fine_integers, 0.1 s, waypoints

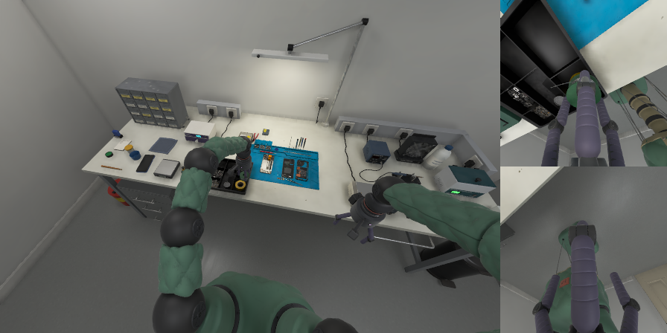R 378 -290 296, 0 0 -100, 0 -100 0, 102. L 671 177 97, -1 0 -100, -10 -99 1, 51. Camera 51 15 956, 62 13 -77, 20 -98 0
37811,-29026,29555,-31400,2,30,10194,67149,17693,9671,31323,-1613,-84,5082

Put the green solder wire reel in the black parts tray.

37796,-29096,29540,-31410,0,19,10197,68232,21873,9642,31344,-1618,-28,4370
